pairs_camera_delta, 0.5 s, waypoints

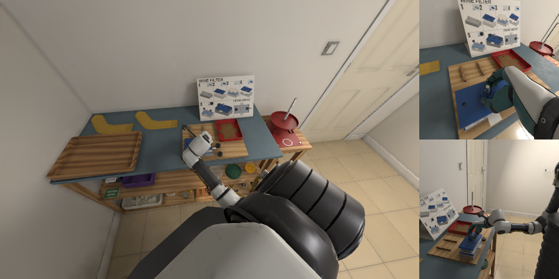R -67 10 809, -41 32 85, 60 -62 52, 24, tips 16 26 124, 24 65 125, 7 66 125, -10 43 56, -22 42 51. Base. Head -41 50. Camera 1539, 0 -64 -77

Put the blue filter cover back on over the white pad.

position x=+0 y=+1 z=+1 grip=-15 thumb thumb_x=+3 thumb_y=+29 thumb_z=-11 index index_x=-2 index_y=-15 index_z=-5 middle middle_x=-1 middle_y=-15 middle_z=-6 ring ring_x=+0 ring_y=-1 ring_z=+1 little little_x=+1 little_y=+0 little_z=+0 | base forward=+0 left=+0 turn_left=+0.0
